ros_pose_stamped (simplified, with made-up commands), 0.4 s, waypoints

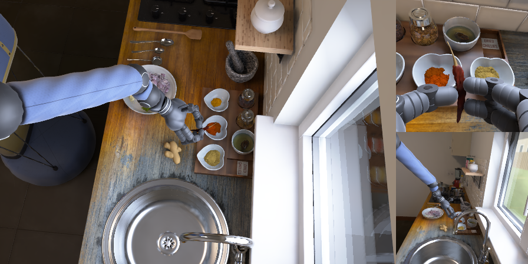R 936 -185 1000, 65 -11 -75, -6 -99 9, 7, tips 0 -17 159, 15 11 160, -15 14 160. Base. Camera 944 -641 2214, -1 35 -94, 100 9 2
pose: {position: {x: 0.9361, y: -0.1850, z: 0.9996}, orientation: {x: 0.936, y: -0.015, z: 0.348, w: 0.051}}
gripper: {position: 0.0066}
thumb: {thumb_x: 0.0000, thumb_y: -0.0169, thumb_z: 0.1589}
index: {index_x: 0.0152, index_y: 0.0108, index_z: 0.1605}
middle: {middle_x: -0.0152, middle_y: 0.0137, middle_z: 0.1602}
base: {forward: 0.0000, left: 0.0000, turn_left: 0.000}

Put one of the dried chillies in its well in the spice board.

pose: {position: {x: 1.0671, y: -0.2813, z: 0.9906}, orientation: {x: 0.911, y: 0.198, z: 0.354, w: -0.073}}
gripper: {position: 0.0039}
thumb: {thumb_x: 0.0000, thumb_y: -0.0162, thumb_z: 0.1578}
index: {index_x: 0.0152, index_y: 0.0101, index_z: 0.1592}
middle: {middle_x: -0.0152, middle_y: 0.0121, middle_z: 0.1594}
